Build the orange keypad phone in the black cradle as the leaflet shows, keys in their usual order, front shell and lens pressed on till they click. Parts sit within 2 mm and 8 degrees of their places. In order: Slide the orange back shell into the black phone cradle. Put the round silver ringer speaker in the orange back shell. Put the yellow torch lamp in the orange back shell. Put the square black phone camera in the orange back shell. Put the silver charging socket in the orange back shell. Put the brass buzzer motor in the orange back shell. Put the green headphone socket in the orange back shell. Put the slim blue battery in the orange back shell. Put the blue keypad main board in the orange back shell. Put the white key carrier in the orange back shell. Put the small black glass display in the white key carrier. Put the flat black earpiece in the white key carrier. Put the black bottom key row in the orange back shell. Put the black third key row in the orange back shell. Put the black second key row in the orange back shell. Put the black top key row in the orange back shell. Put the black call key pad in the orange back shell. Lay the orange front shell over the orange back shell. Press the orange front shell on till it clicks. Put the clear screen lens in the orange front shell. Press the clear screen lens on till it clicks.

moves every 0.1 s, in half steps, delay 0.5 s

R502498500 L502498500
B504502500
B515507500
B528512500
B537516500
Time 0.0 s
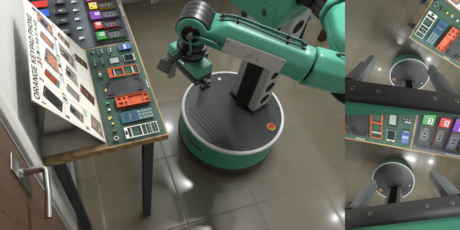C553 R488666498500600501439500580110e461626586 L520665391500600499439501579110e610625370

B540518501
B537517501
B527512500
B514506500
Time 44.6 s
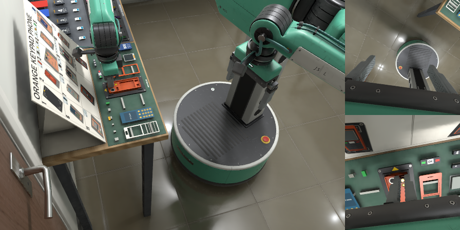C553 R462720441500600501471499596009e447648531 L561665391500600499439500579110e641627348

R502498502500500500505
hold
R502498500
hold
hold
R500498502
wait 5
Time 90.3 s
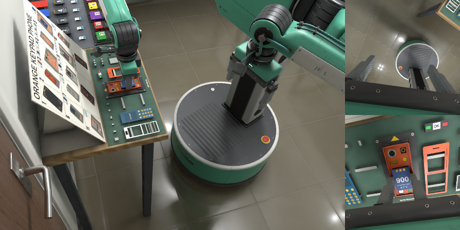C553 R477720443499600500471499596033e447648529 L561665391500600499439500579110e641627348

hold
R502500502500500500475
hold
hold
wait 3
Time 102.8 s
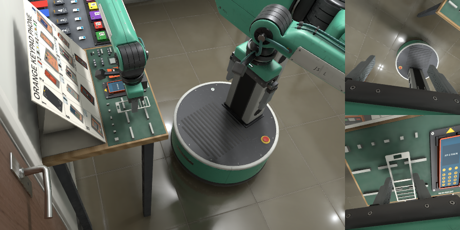C553 R483717420500600501471499596043e454649505 L560665391500600499439500579110e641627348

R493512515
R499508504
hold
hold
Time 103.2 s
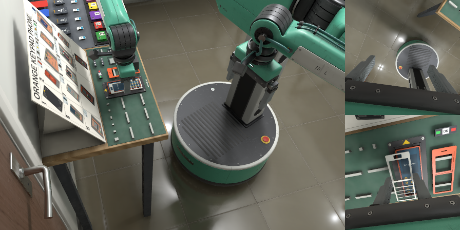C553 R475718439500600501471499596043e448647525 L561665391500600499439501579110e641627348

hold
hold
hold
hold
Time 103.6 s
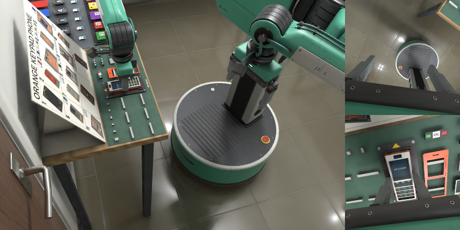C553 R474720442500600501471499596043e447648529 L561665391500600499439500579110e641627348

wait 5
R502500502500500500510
R502500502500500500505
hold
hold
hold
hold
R501488506
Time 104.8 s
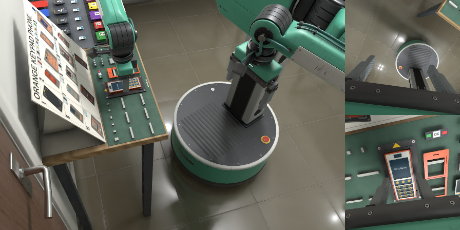C553 R474720442500600501471499596053e447648529 L561665391500600499439500579110e641627348

R502480514
R502484537
R502492563500500500497
R502496585
R504498598
R506500602
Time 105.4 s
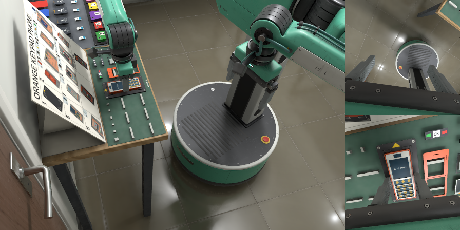C553 R474719442500600501471499596048e447647529 L560665391500600499439500579110e641627348

R506504598
R505512582498500500500
R505522558
R503522531
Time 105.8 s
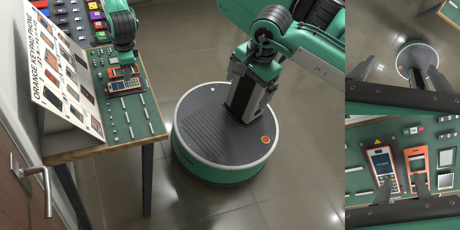C553 R474717454500600501471499596045e446646541 L561665391500600499439500579110e641627348

R500518512
R500510502
hold
hold
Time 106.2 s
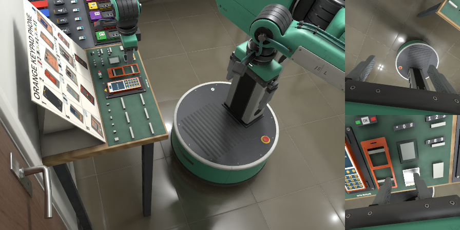C553 R475718474500600500471500596045e448646561 L561664391500600499439500579110e641627348

hold
hold
hold
hold
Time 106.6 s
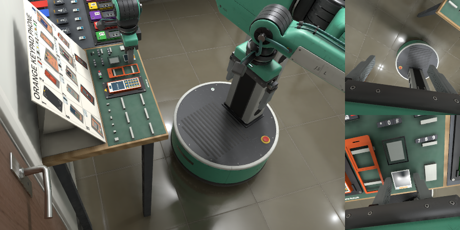C553 R475723478500600500471500596045e449648565 L560665391500600499439501579110e641627348

R502498500
hold
R502498500
hold
hold
R500498500500498500488
hold
R502500500500500500500
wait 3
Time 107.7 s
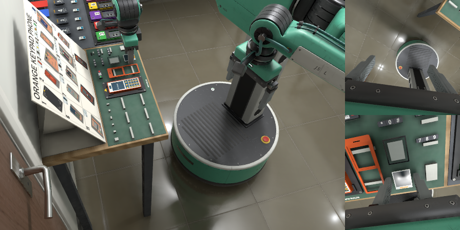C553 R475723477500600500471500596045e448648565 L560665391500600499439501579110e641627348

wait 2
R500488500
R499476494
R495472471e493484468
R491478442e490488438
R485486417e489496417
R483494404e493502404
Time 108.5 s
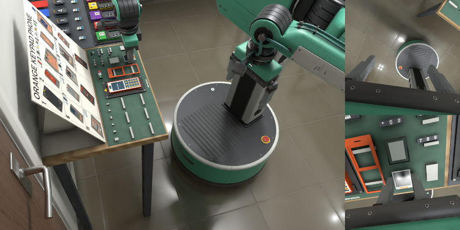C553 R475723477500600500471500596035e448648564 L560665391500600499439501579110e641627348

R482498398e498506400
R482498400e502502403 Le496504499
R485502417500500502500
R488504435
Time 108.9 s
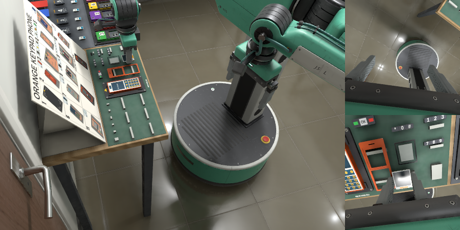C553 R474718471500600500471500596035e447646558 L560664391500600499439501579110e641627348

R494508465
R498514489
hold
hold
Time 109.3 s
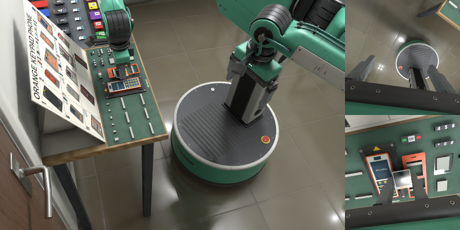C553 R470717449501600501471499596035e446646538 L560665391500600499439501579110e641627348

hold
hold
hold
hold
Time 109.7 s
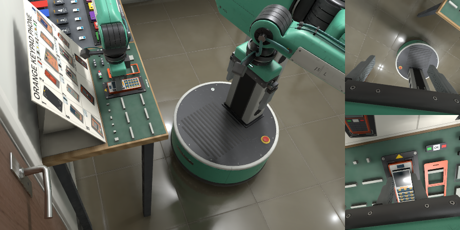C553 R469719440500600501471499596035e447647529 L561665391500600499439500579110e641627348

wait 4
R501500504
hold
hold
hold
R500498500
R500498498
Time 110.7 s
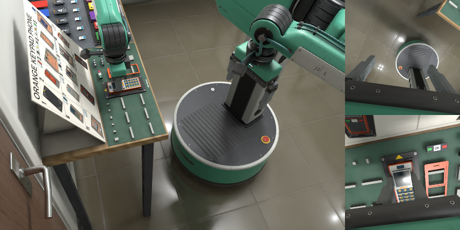C553 R469720440500600501471499596035e447647529 L561665391500600499439500579110e641627348

R502500500
R501500504
hold
hold
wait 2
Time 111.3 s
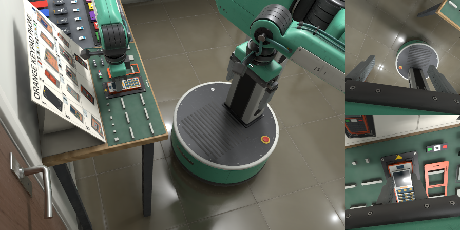C553 R469720440500600501471499596035e447647529 L561665391500600499439500579110e641627348

hold
hold
hold
R500498502500500500505
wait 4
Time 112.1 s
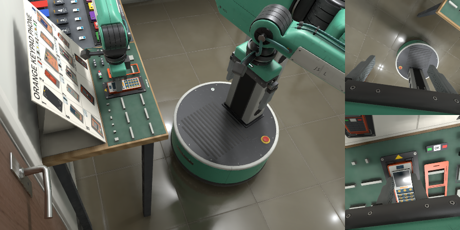C553 R469720440500600501471499596035e447648529 L561665391500600499439500579110e641627348

hold
R499490504
R496482510
R484482526
R470490546500500500483
R458496562
R452498571
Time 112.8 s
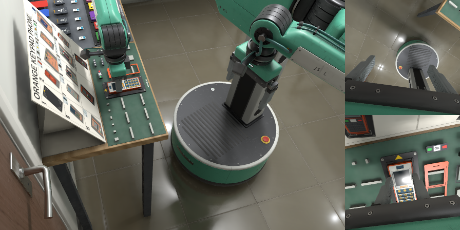C553 R469720440500600501471499596040e447648529 L561665391500600499439500579110e641627348

R449498575
R449498575
R449500575
R452500573
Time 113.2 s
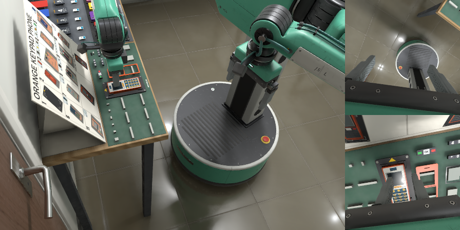C553 R465717445500600501471499596028e447646535 L561665391500600499439500579110e641627348

R452500573
R452500571e512494563
R460508560e511496546
R471516544e507498530
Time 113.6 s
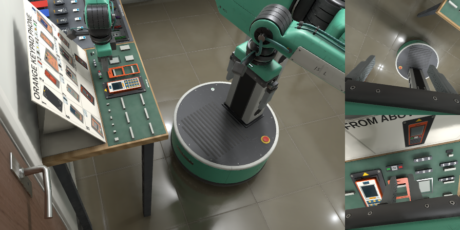C553 R454717460500600501471499596023e446645552 L560665391500600499439500579110e641627348

R484518524e504506513
R497512508
R502506502
hold
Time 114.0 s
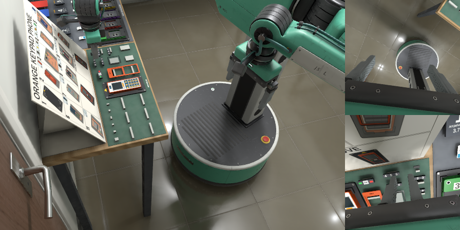C553 R443718476500600501471499596023e449645567 L560665391500600499439500579110e641627348

hold
hold
hold
hold
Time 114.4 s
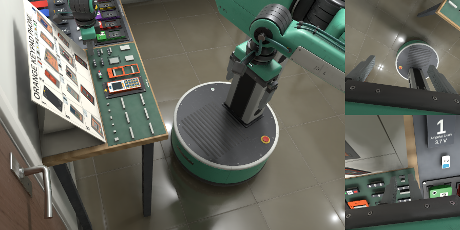C553 R439721481500600501471499596023e450645572 L560664391500600499439501579110e641627348

R502498500
R502498498
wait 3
R502506500
R502512500
R502512500
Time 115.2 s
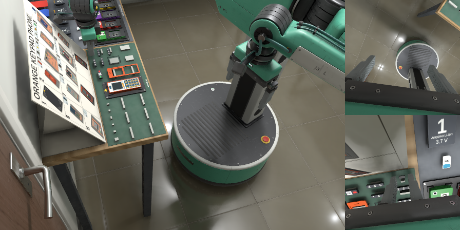C553 R439721481500600501471499596023e450645572 L560665391500600499439501579110e641627348

R502508500
R502504502
hold
hold
hold
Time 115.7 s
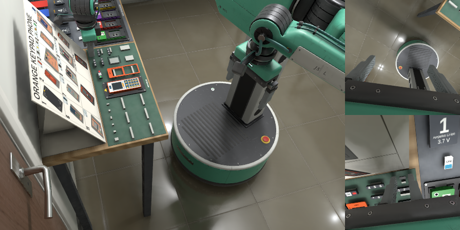C553 R439723481500600501471499596023e450646571 L560665391500600499439501579110e641627348

hold
hold
hold
hold
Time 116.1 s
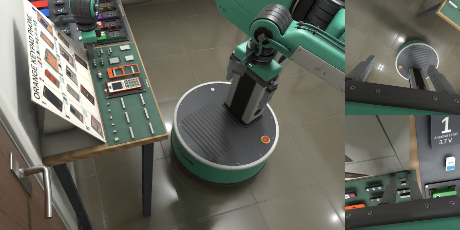C553 R439724481500600501471499596023e450647571 L560665391500600499439501579110e641627348

hold
hold
R502500500
hold
hold
R500500500500500500488
hold
hold
R502500502
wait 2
R502494502
R502490502
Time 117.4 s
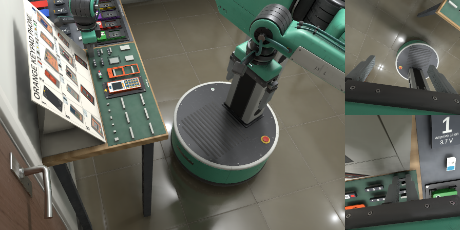C553 R439724481500600501471499596013e450647571 L560665391500600499439501579110e641627348

R500484500
R502480500
R502474500
R502472500
R503476494500506500500
R508482487500514500500
R518488475500524500500
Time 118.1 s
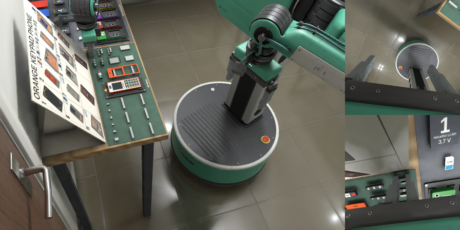C553 R439723481500600501471499596013e450646571 L560665391500600499439501579110e641627348

R526494464500532500500
R529498456500536500500
R530498454500536500500e490502450
R530498452500534500500e490498448
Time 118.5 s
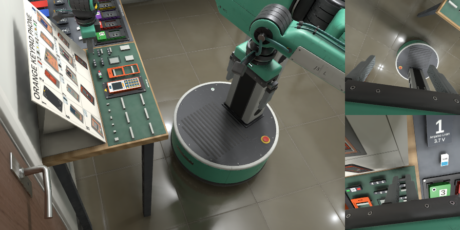C553 R439718481500600501472499596013e450645571 L560664391500600499439501579110e641627348

R530498452498534500500
R530498452498536500500
R530498452500536500500
R530500452500534500500
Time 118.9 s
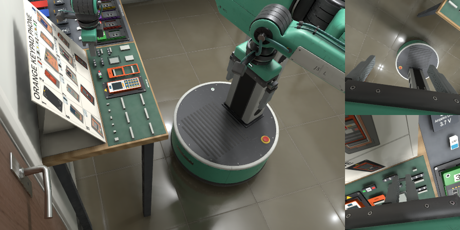C553 R444717473500600501494499600013e448645565 L560665391500600499439501579110e641627348

R532498453500534500500
R532498454500536502500
R530498454500536502500
R530500454498534500500
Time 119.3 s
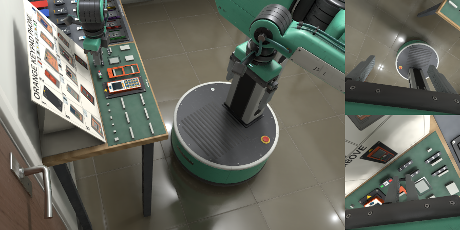C553 R450717463501600501520499598013e447645555 L560665391500600499439501579110e640628348

R530498452498534500500
R530498452498536500500
R530498452500536500500e507500444
R532500453500534500500
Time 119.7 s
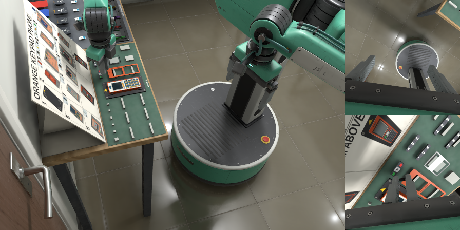C553 R457717452500600501545498589013e446646544 L560665391500600499439501579110e640628348

R530498452498534502500
R530498454498536500500
R530498454500536500500
R527500458500534500500
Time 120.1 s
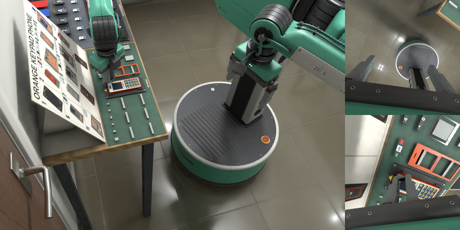C553 R463717442501600501567499575013e447648533 L560665391500600499439501579110e641628348

R524500463500534502500
R516504478498528500500
R510510489498518500500
R502516498500508500500
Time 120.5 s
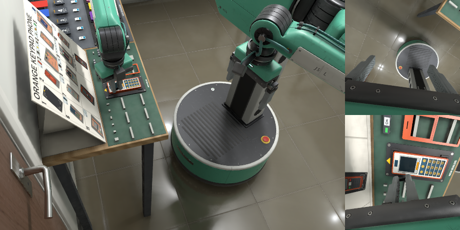C553 R470717431501600501584499554013e449648522 L561665391500600499439501579110e641627348

R502516502
R502516502
R500512502
R500506502
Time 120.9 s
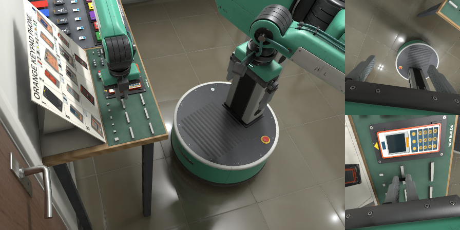C553 R475717423501600501594499533013e451650513 L561665391500600499439500579110e641627348

hold
hold
hold
hold
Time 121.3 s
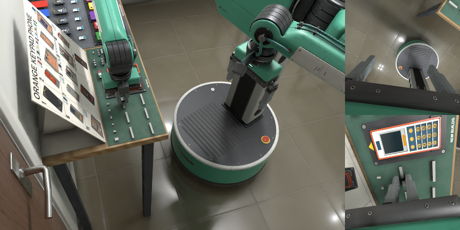C553 R475721423501600501596499529013e452652512 L561665391500600499439500579110e641627348

hold
hold
R499500504
hold
R501498504
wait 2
R500500502
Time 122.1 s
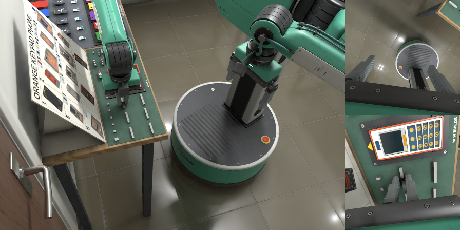C553 R475722423501600501596499529013e452652512 L561665391500600499439500579110e641627348

hold
R502500502
R502500502500500500509
hold
hold
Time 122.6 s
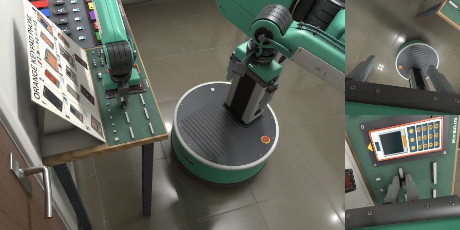C553 R475722423501600501596499529013e452652512 L561665391500600499439500579110e641627348

hold
hold
hold
hold
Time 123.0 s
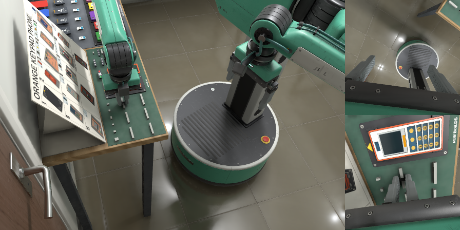C553 R475722423501600501596499529020e452652512 L561665391500600499439500579110e641627348

R499498504508500503500
R499498504517500507500
R500498502527502508500
R500498502533502509500
R500496502537500512500
R500496502537500512500
R500496502535500512500
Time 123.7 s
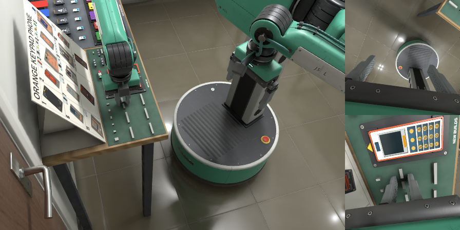C553 R475723423500600503596499529022e452652511 L561665391500600499439501579110e641627348

R499498504535500512500e544494430
R499498504537500512500e550486429
R500496502535500512500e557474422
R500496502529498509500e553478434
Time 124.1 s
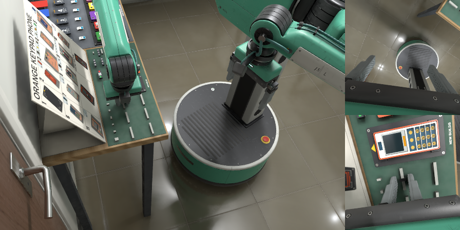C553 R475723423494596526596499529022e458650498 L561665391500600499439500579110e641627348

R498494502523500508500
hold
R499500504504500501500
hold
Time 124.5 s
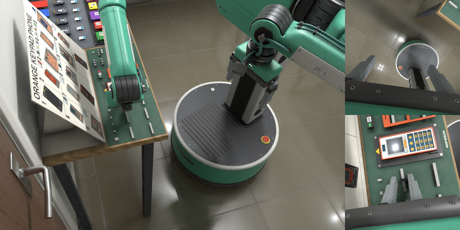C553 R475723423486585551596499528022e467648484 L560665391500600499439501579110e640627348

hold
hold
R506500503
R508502503
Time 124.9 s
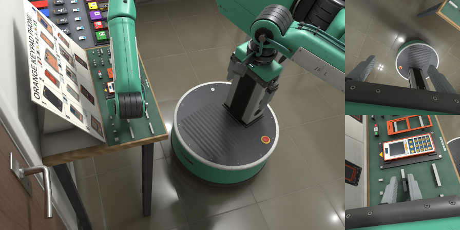C553 R475722423482574564596499528022e475645474 L561665391500600499439500579110e640627348

hold
hold
hold
R499498504500500500489
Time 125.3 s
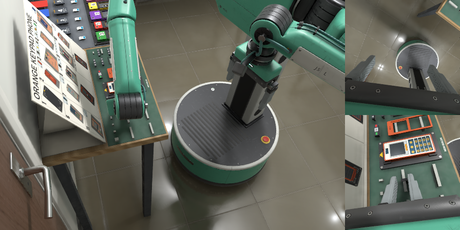C553 R475722423482574565596499529022e475645474 L561665391500600499439500579110e641627348

hold
hold
hold
hold
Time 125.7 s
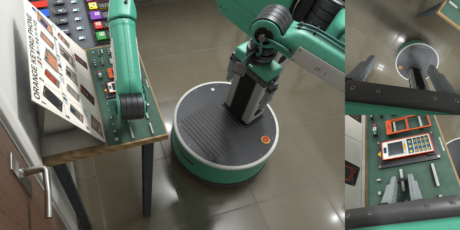C553 R476723423482574565596499529022e475646474 L561665391500600499439500579110e641627348

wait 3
R502498502490500498500
R502496502481498495500
R499496504475498492500
R499496504469500491500
R500496502465502490500
R500496502465500488500
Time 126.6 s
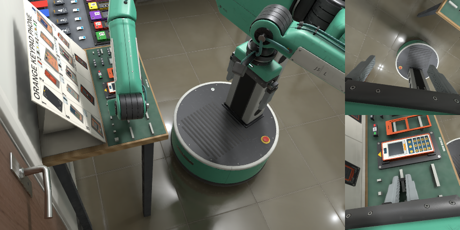C553 R476723423482574565596499529013e475646474 L561665391500600499439500579110e641627348

R500498502467500489500
R500498502465500488500
R500498502465500488500
R500498502465500488500
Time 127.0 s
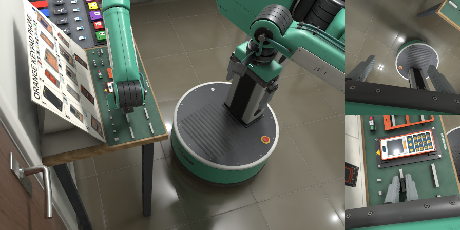C553 R476722423485585551596499530013e468642482 L561665391500600499439500579110e640627348

R502498502467502491500
R502498502467502491500
R500498502465500488500
R500498502465500488500
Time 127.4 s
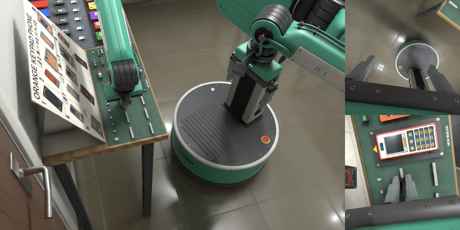C553 R475722423493596527596499529013e459641495 L561665391500600499439500579110e641627348

R502498502465500488500
R502498502465500490500
R500498502467500491500
R500500502467500489500
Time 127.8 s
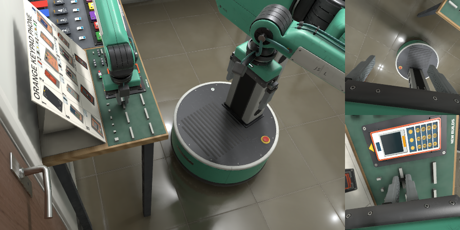C553 R475722423500600503596499529013e452642509 L561665391500600499439500579110e641627348

R500500502465500488500
R502498502465500490500e498532561
R502498502465500490500
R502498502465500488500
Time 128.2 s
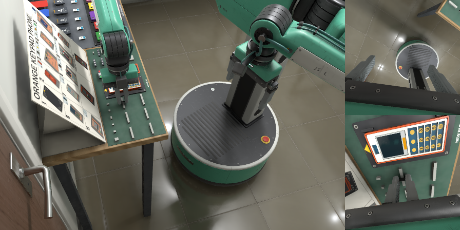C553 R475721423508597477596499529013e448647524 L561665391500600499439500579110e641627348

R500498502471500491500
R500498502479500494500
R502498500487500496500
hold
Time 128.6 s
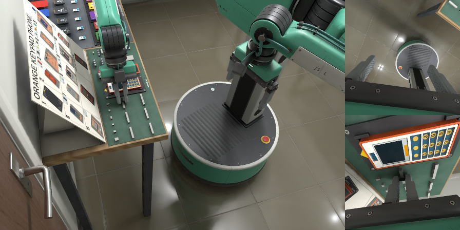C553 R475722423515587454596499529013e447654538 L560665391500600499439500579110e641627348

hold
R500498502
hold
hold
